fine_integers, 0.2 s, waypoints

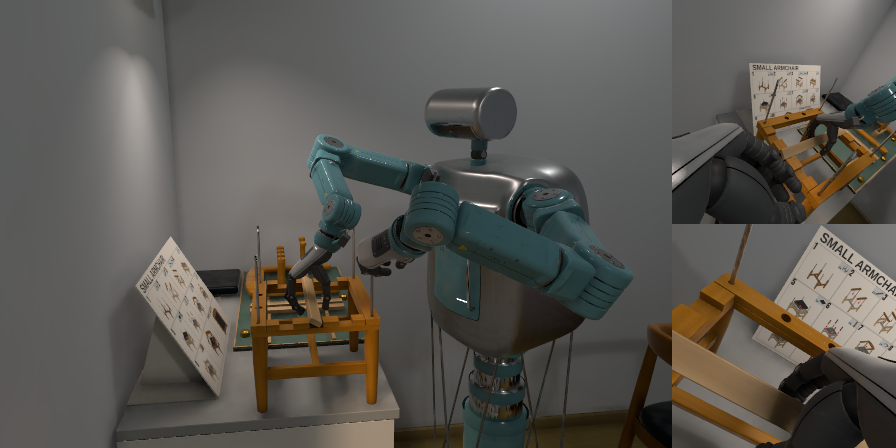R 505 -13 935, -13 17 -98, 89 -40 -19, 41, tips 15 19 124, 24 75 125, 7 75 125. L 457 286 1110, -58 -58 -57, -80 54 25, 8, tips 15 -35 124, 24 -58 125, 6 -59 125. Base. Camera 867 1101 1387, -34 -91 -22, -93 36 -1
50483,-1325,93503,-24638,-15740,321,4067,1526,1910,12446,2393,7471,12546,653,7483,12503,45691,28558,111022,11470,-18625,2710,794,1489,-3525,12430,2381,-5778,12518,596,-5860,12482,0,0,0

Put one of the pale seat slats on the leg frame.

50968,-1566,95047,-26603,-19424,-2914,4084,1536,1977,12454,2330,7525,12507,645,7498,12493,45683,28568,111026,11529,-18643,2706,765,1483,-3492,12454,2387,-5797,12525,595,-5879,12491,-9,-59,-3
